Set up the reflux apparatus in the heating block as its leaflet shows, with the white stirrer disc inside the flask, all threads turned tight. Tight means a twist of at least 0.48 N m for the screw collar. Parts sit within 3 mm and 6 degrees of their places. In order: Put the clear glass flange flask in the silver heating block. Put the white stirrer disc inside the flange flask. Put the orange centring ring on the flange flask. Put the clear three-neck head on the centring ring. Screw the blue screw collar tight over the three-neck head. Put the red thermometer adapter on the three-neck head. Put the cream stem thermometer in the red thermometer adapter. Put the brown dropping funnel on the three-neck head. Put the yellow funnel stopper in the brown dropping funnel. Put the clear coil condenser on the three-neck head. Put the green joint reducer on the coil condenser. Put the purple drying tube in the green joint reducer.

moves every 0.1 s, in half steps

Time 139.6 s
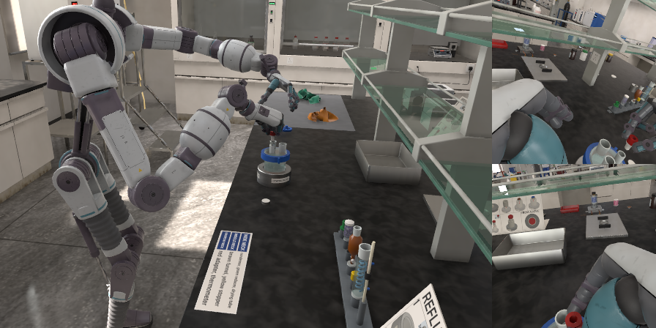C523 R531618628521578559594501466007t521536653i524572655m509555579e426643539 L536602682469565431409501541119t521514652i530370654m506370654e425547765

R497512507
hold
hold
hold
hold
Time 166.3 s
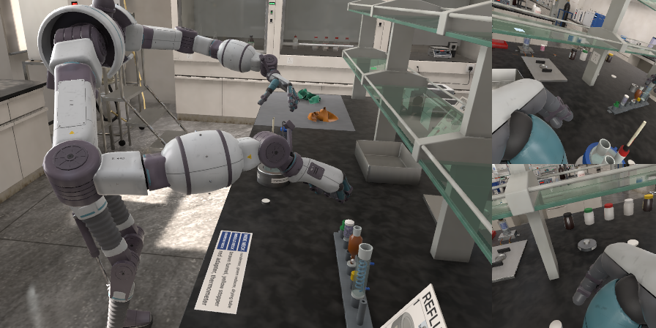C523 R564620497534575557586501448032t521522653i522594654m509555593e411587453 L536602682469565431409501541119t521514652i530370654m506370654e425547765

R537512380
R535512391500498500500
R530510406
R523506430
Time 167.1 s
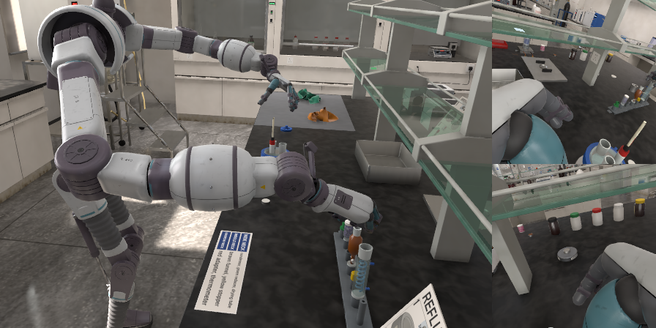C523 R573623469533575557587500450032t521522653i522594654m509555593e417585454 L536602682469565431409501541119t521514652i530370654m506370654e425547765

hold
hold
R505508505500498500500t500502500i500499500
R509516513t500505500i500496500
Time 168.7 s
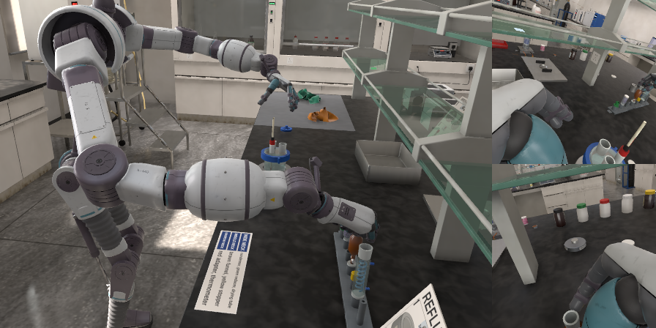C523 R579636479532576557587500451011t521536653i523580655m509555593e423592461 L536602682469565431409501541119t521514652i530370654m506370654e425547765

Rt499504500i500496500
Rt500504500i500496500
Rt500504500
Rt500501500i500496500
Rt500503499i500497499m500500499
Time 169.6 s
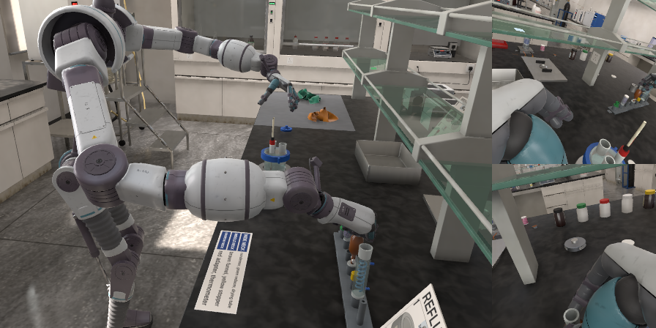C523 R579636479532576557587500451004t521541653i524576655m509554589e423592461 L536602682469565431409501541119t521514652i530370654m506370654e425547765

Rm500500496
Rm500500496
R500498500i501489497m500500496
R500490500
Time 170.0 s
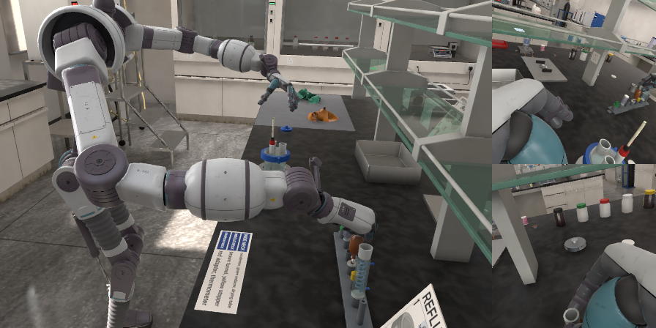C523 R579636479532576557587500451003t521541653i524576655m509554584e423592461 L536602682469565431409501541119t521514652i530370654m506370654e425547765

R500476500m500500496
R500456502
R503436504
R511422514t502511497m500501498
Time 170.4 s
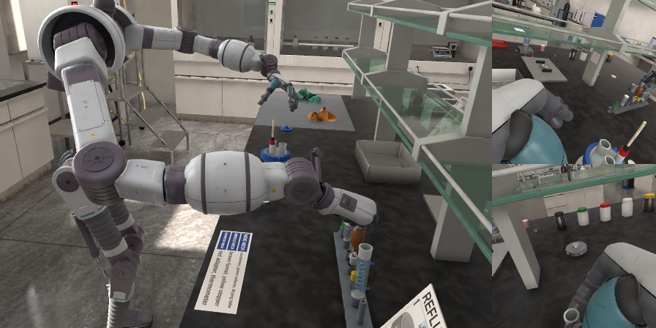C523 R579630479532576557587500451003t521541653i524576655m509555580e423590459 L536602682469565431409501541119t521514652i530370654m506370654e425547765

R520412527
R529402543
R535392554
R531394573
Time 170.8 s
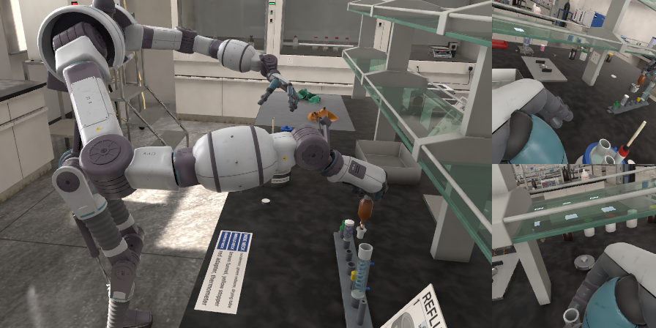C523 R584609487532576557587500451004t521541653i524576655m509556578e430585460 L536602682469565431409501541119t521514652i530370654m506370654e425547765

R518406590
R503426607e532492516
R491444620e526500517
R481460628500498500500e522510520
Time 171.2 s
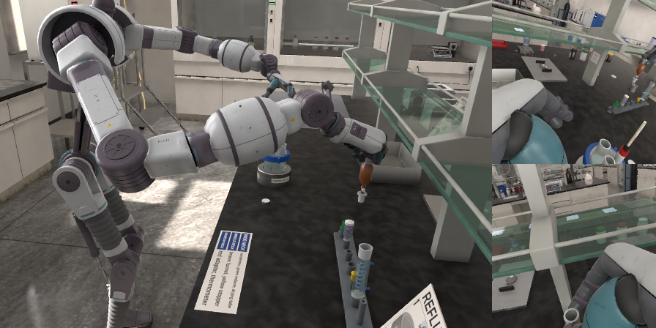C523 R586593507532576557587500451004t521541653i524576655m509556578e437584463 L536602682469565430409501541119t521514652i530370654m506370654e425547765

R473474632e523520524
R471480632e522524528
R467484633e525526534
R465488631e528526537
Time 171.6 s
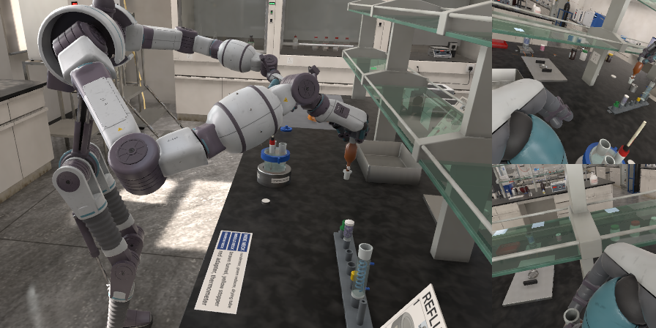C523 R581588534532576557587500451004t521541653i524576655m509556578e442588469 L536602682469565430409501541119t521514652i530370654m506370654e425547765

R463496632e531530543
R463498632e532532549
R463500632e535532554
R461500632e536532560
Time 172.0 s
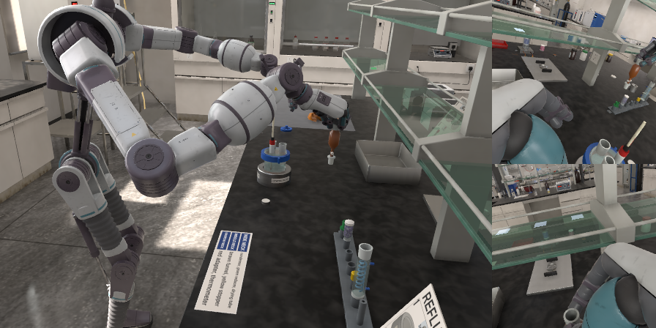C523 R574588557532576557587500451004t521541653i524576655m509556578e448595478 L536602682469565431409501541119t521514652i530370654m506370654e425547765

R461502632500498502500e540532566
R461500630e540530569
R459502631e539530574
R457502631e538528578
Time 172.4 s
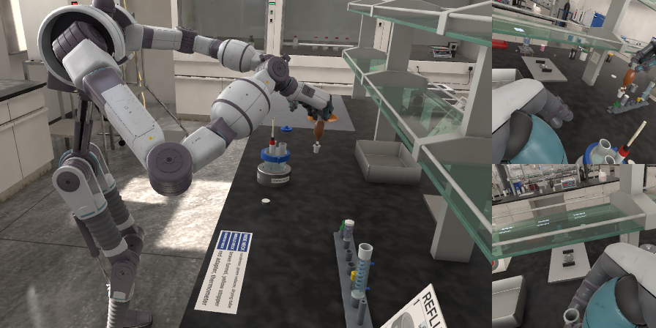C523 R565588587531576557588501452004t521541653i524576655m509556578e456601492 L536602682469565431409501541119t521514652i530370654m506370654e425547765

R456500629e539526582
R454502629e536526587
R450504628e534524589
R446500627e530522590
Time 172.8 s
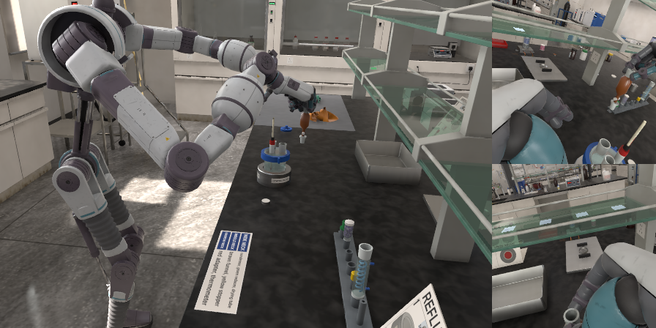C523 R556588613531576558588501452004t521541653i524576655m509556578e463606509 L536602682469565431409501541119t521514652i530370654m506370654e425547765

R440506620e524522589
R427508606e514524579
R417508588e502524563
R416514559e492526540
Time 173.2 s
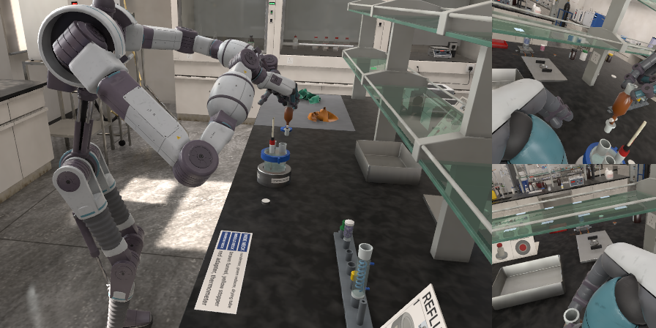C523 R542589635531576557588500452004t521541653i524576655m509556578e466611525 L536602682469565430409501541119t521514652i530370654m506370654e425547765

R428520537500498502500e486526521
R454524517e485520505
R479524506
R494516501
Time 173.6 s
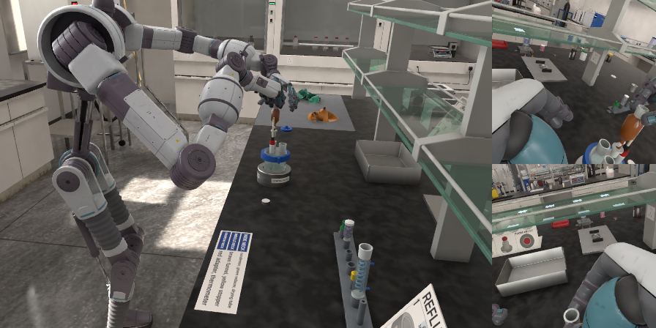C523 R531593640530576558588501453004t521541653i524576655m509556578e463615528 L536602682469565431409501541119t521514652i530370654m506370654e425547765

hold
hold
hold
R500502500500500498500
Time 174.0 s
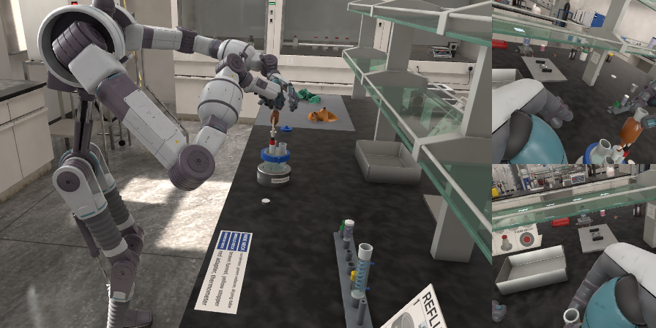C523 R531594640530576558588501453004t521541653i524576655m509556578e463615528 L536602682469565431409501541119t521514652i530370654m506370654e425547765

R498506502499500496500
R499510504497500496500
R499512504497500496500
R498512502
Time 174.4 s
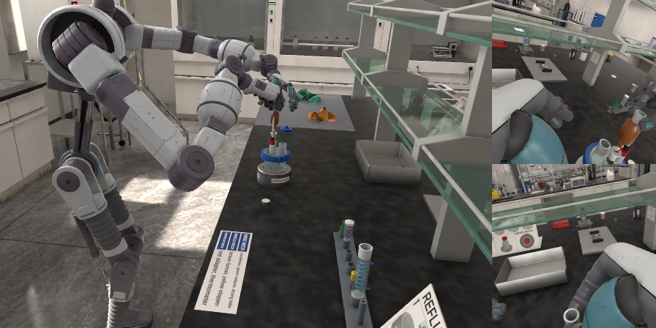C523 R531596641532576557588498453004t521541653i524576655m509556578e462616528 L536602682469565431409501541119t521514652i530370654m506370654e425547765

R498514500
R500512500
R500512500
R500510500
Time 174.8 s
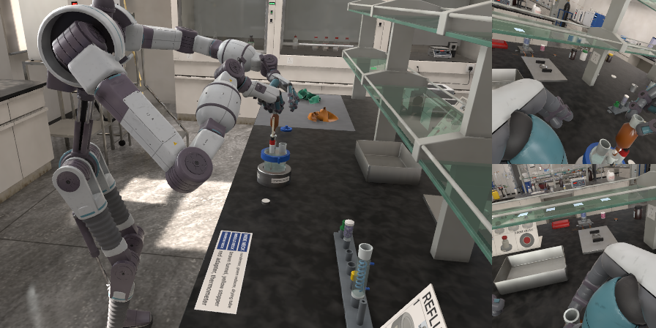C523 R531599641532576557588498453004t521541653i524576655m509556578e461617527 L536602682469565431409501541119t521514652i530370654m506370654e425547765

R500512500
R500512500
R500512500
R500512500
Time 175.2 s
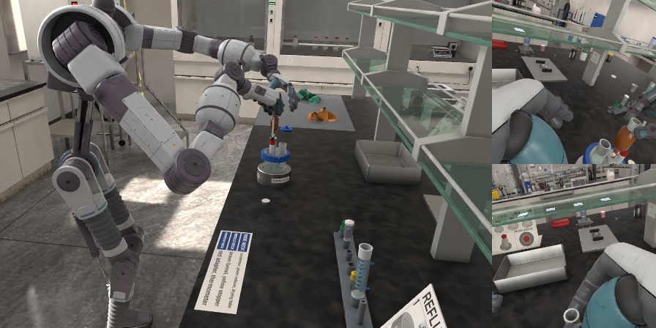C523 R531601641532576557588498453004t521541653i524576655m509556578e460618527 L536602682469565431409501541119t521514652i530370654m506370654e425547765

R500512500e498500492
R500512498
R502510498
R500512500
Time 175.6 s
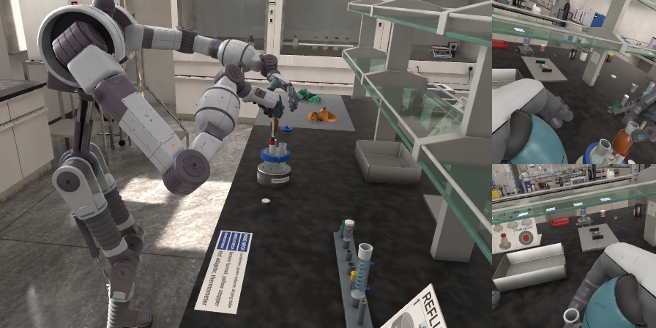C523 R531603641532576557588498453004t521541653i524576655m509556578e459618525 L536602682469565431409501541119t521514652i530370654m506370654e425547765

R500510500
hold
R500500500
hold
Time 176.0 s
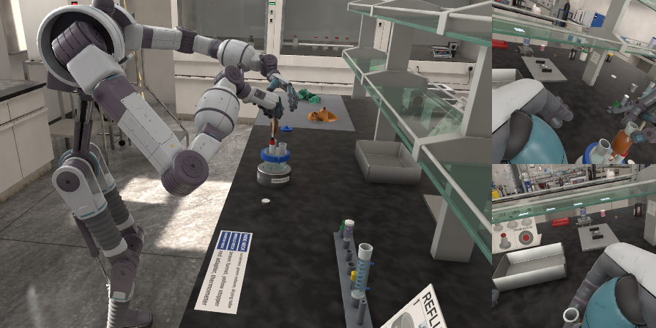C523 R531604640532576557588498453004t522541653i524575655m509556578e458619525 L536602682469565431409501541119t521514652i530370654m506370654e425547765

hold
hold
L500498500
hold
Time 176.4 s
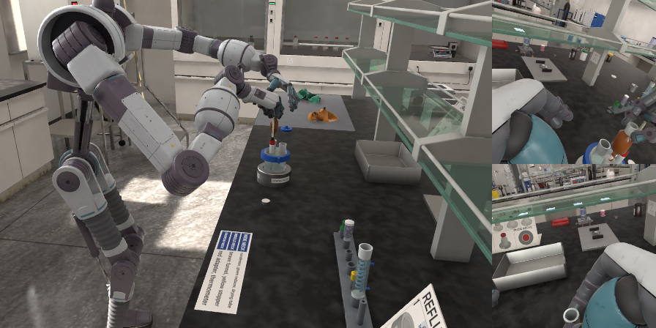C523 R531604641532576557588498453004t522541653i524575655m509556578e459619525 L536602682469565431409501541119t521514652i530370654m506370654e425547765

Rt501509498i501491498
R502500502t500503499i500497499
Rt500499500i500500499
R500498500i500501500
Ri500501500
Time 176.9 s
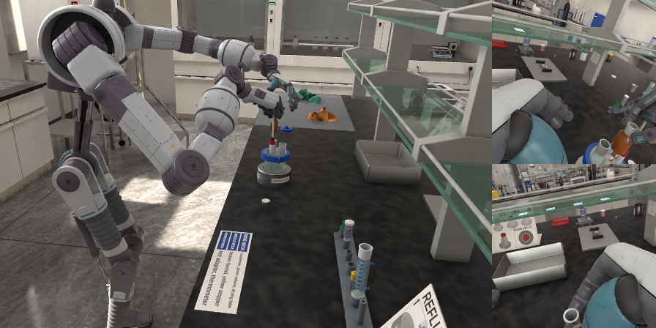C523 R531604641532576557588498453006t521539653i524577654m509555578e459619526 L536602682469565431409501541119t521514652i530370654m506370654e425547765

R497490496t500499500i500501500
R496482491t500497500i499502500
R491464477t500493500i499506500m500500502
R487452464t500490500i499509500m500496505
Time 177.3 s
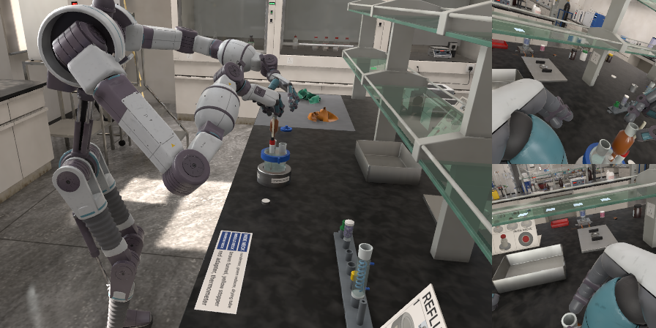C523 R531601639532576557588498453009t521537653i523579655m509555578e459618525 L536602682469565430409501541119t521514652i530370654m506370654e425547765

R493462442500506500500t500489500i499511500m500499511e501484463
R503484422500512500500t500489500i499511500m499500510e488490447
R515514401500520500500m499501507e471498434
R521530390500524500500m500501504e458504431
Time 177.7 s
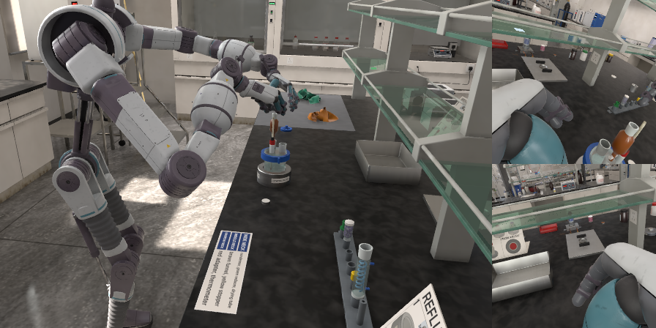C523 R530596624536576554584498446030t521523653i522593655m508554590e457616515 L536602682469565430409501541119t521514652i530370654m506370654e425547765

R526538383500528500500e453504430
R526538383498530500500e453502436
R526540385498532502500e456500443
R528538384500536500500e457500449
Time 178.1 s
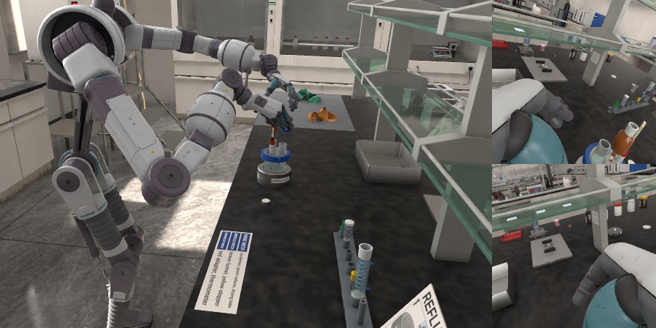C523 R536604600546576546572499431032t521522653i522594655m509555592e447617501 L536602682469565431409501541119t521514652i530370654m506370654e425547765

R528540384500538500500e460502455
R526542385498538500500e464502462
R526538385498538500500e467500470
R528540384498540500500e470500473
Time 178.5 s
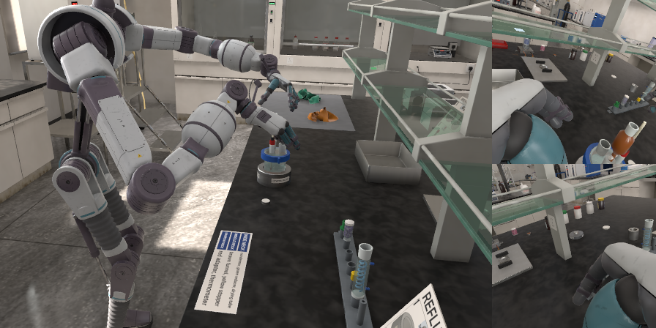C523 R542612576556576533552499415032t521522653i522594655m509555592e439617493 L536602682469565431409501541119t521514652i530370654m506370654e425547765

R528540384498542500500e474502481
R528540384498542500500e478502484
R528540386500542502500e483502487
R528540386500542502500e488502492
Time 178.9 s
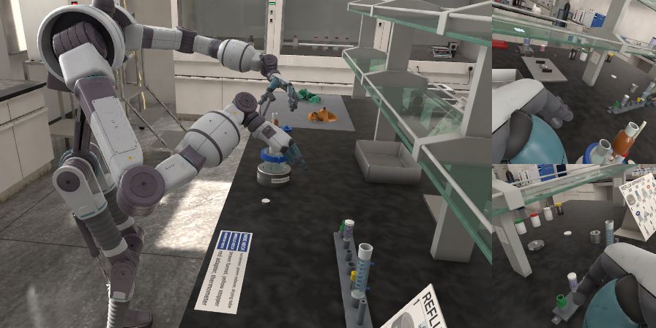C523 R547620552562576517526500404032t521522653i522594655m509555592e434617489 L536602682469565430409501541119t521514652i530370654m506370654e425547765

R528540386498542500500e491504496
R530538386498540500500e494502499
R530540386498540500500e498502500
R530538384500540500500e502500502
